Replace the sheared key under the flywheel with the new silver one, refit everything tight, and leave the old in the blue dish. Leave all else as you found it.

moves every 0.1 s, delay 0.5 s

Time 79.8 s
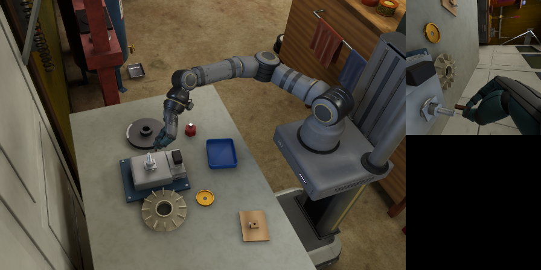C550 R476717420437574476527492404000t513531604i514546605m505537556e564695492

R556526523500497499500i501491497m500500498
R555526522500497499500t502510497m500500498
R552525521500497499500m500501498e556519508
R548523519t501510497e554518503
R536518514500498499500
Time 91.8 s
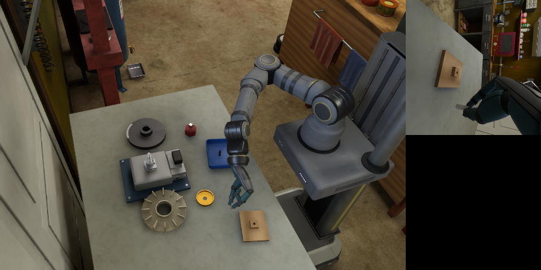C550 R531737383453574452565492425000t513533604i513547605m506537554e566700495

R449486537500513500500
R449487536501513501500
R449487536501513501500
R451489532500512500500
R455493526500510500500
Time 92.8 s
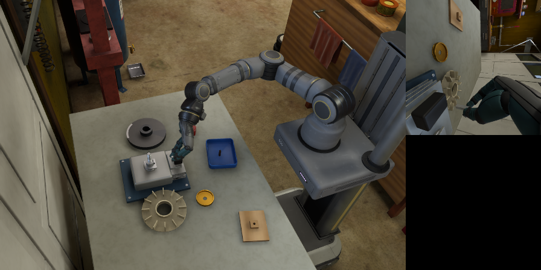C550 R485725416439574473532492406000t513533604i513547605m506537554e568698497

hold
R499502500500501501500
hold
hold
hold
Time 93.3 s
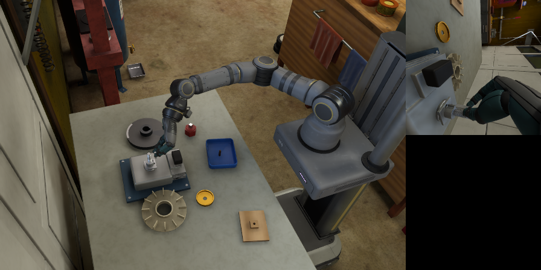C550 R473727419438574475528492404000t513533604i513547605m506537554e562699491

hold
hold
R500500499
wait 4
R500501500
hold
R500502500
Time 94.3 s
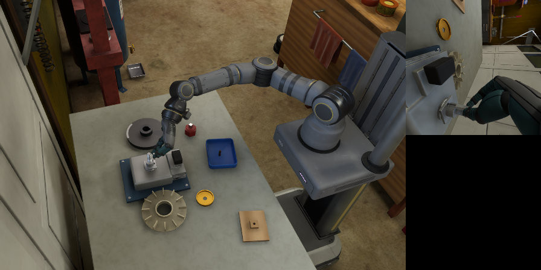C550 R473728419437574476527492404000t513533604i513547605m506537554e562700490

R499501500
R499501499
R498501498
hold
R498501498
hold
R499501498
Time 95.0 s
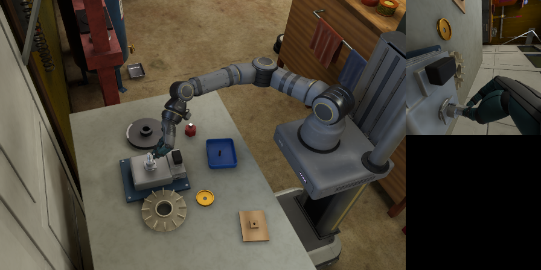C550 R472728419437574476527492404000t513533604i513547605m506537554e562700490

R499500498
R499501498
R499501500
R499501501
R500501501t503508497m500501499
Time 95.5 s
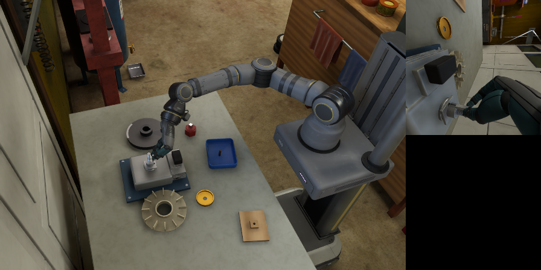C550 R472729418437574476527492404000t513533604i513547605m506537554e561700490

R500501500
R501502499
hold
hold
hold
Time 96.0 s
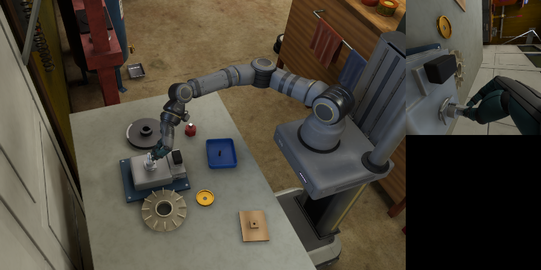C550 R472729418437574476527492404000t512533604i513547605m506537554e561700489

R500501500
hold
R500502501500500501500
hold
R500502501500500502500
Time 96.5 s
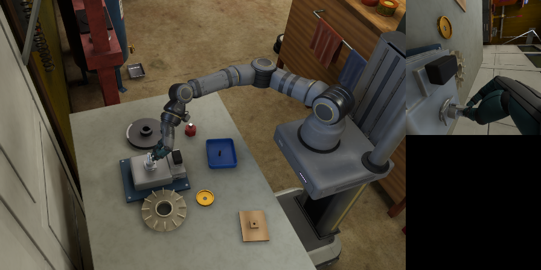C550 R472729418437574476527492404000t513533604i513547605m506538553e561701490

hold
hold
R500501500499500501500
R500501500499500502500
R500501500499500503500
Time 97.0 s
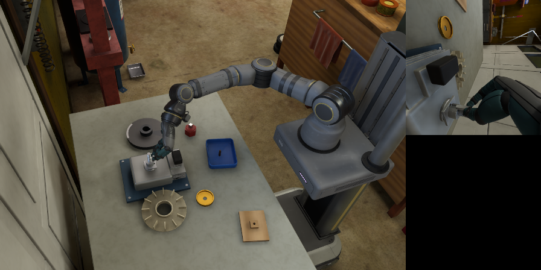C550 R472730418436573476527492404000t513533604i513547605m506538553e562701490

R500500500
R500500500500500502500t502506498i501494498
Rt500502499i500498499
Rt500499500i500501500
Rt500499500i500501500
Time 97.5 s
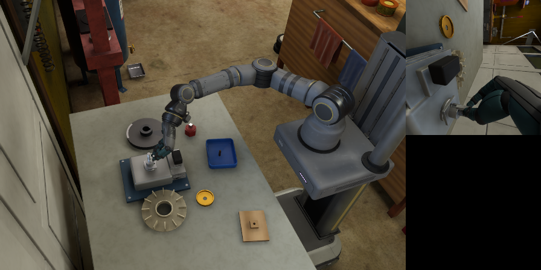C550 R472730418435572475527492404000t513533604i513547605m506538553e562702491

Rt500498500i500502500
Rt500498500i499502500
Rt500497500i499503500
Ri500502500m500500502
Rt501498500i500501500m500499505
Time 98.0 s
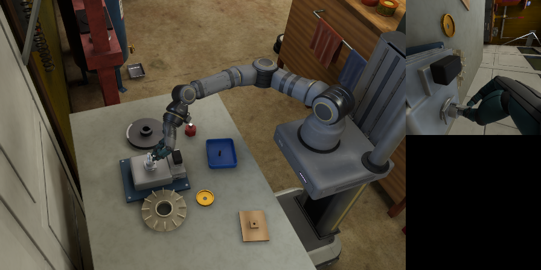C550 R472730418433570475528492404000t512532604i513549605m506538553e563702492

Rt500498500m500499504
Rm500499506
R500499500t500499500m499501503
R500497500m499501503
R500494500499500499500m500500502
R500491500499500498500
R501489500499499494500
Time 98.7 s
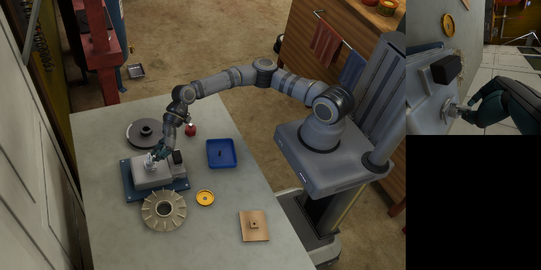C550 R472730418433570475528492404003t513528604i513552605m506537556e563702491

R501488500499498490500m500500501
R501488500497498485500m500500501
R501489499496498482500
R502490499496498481500
R502492499497498483500
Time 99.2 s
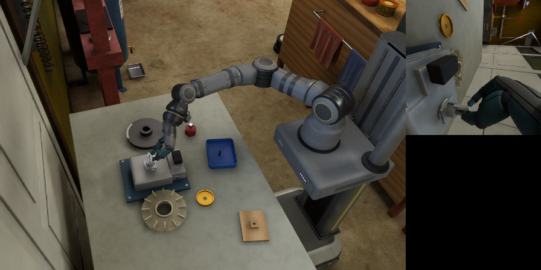C550 R472728418433570475527491404004t513527604i513552605m505537561e563702491

R501494499498498487500
R501496499498499492500
R500498500499499496500
hold
R500500500
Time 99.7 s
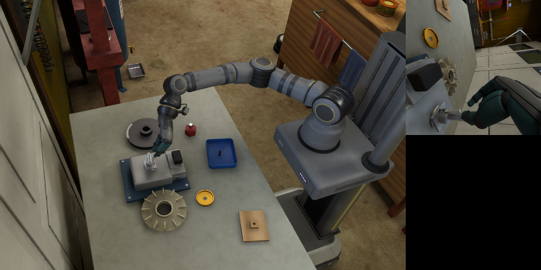C550 R473723418451582470527481406004t513527604i513552605m506537562e558698486

hold
hold
Ri500501500
Rt512504500i500506501m500499504
Rt532518493i498535498m498507526
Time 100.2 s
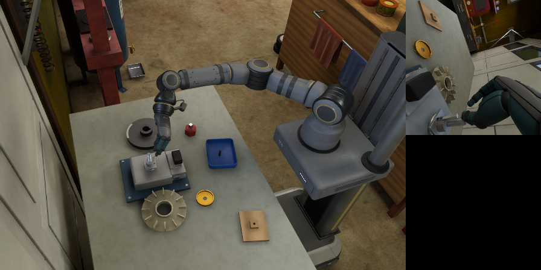C550 R474722418462586467527476407004t513527604i513552605m506537562e556696482

Rt541533481i505556487m496543543
Rt531544468i506554479m497584524
Rt505546463i509534481m499580501
Rt493531474i506515488m502549484
Rt492515488i504507493m502516489
Rt493505498i502505495m501507493
Rm501505495
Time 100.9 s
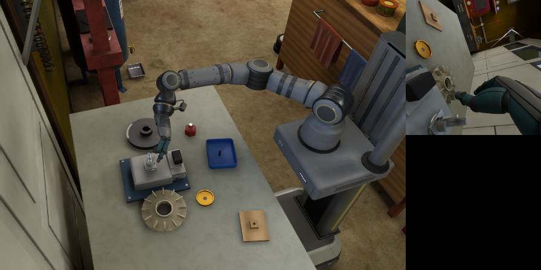C550 R474722418462586467527476407015t550548595i514594601m502557600e556696482

R500500499t496502499 B500499500
R501500497i500501499 B500497500
R502500495t499501499i500501498m500502499 B500495500
R503500494 B501494500
R504500492 B501492500
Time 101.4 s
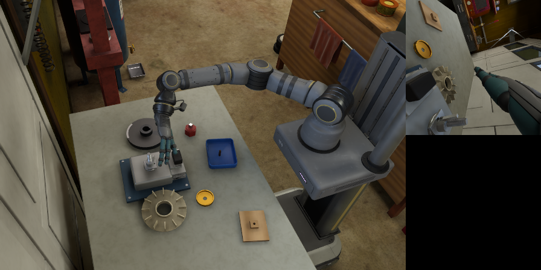C550 R474722418462586467527476407024t549586563i522620582m503625589e556696482

R505500490i500501499m500500499 B501490500
R505500489m500499500 B501489500
R506499488e501503501 B501487500
R507499485i500501498m500499500 B501486500
R508499484m500499500 B501485500
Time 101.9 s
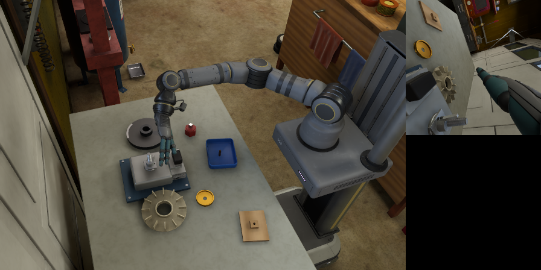C550 R474722418462586467527476407025t547587562i522620582m504629585e555696483

R508500484m500499500 B502484500
R508500483i500501499m500504495 B502483500
R508500483 B502483500
R508499482 B501483500
R509499481i501502498 B501483500
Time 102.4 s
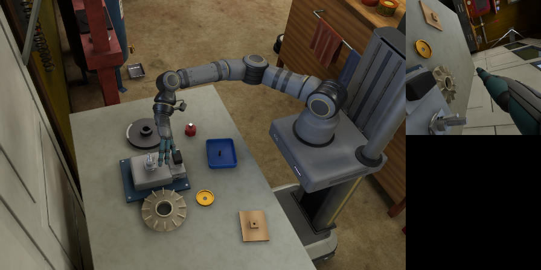C550 R474722418462586467526476407023t547587562i522621582m504625590e553697489

R509499482 B502483500
R508500483 B502483500
R507500483m500499500 B502484500
R507500484m500503496 B501485500
R508499485 B501486500
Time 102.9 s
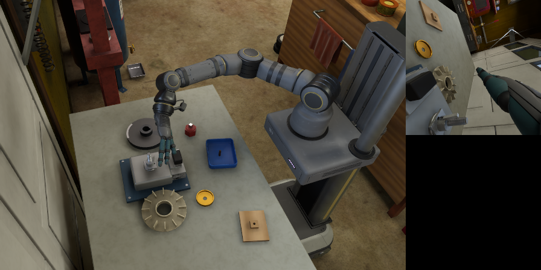C550 R474722418462586467527476407023t547587562i522621581m504626589e549696497

R507500486 B501487500
R506500488m500503496 B501488500
R505500489m500499500e497502496 B501490500
R504499491m500503497 B501491500
R504499492 B501493500
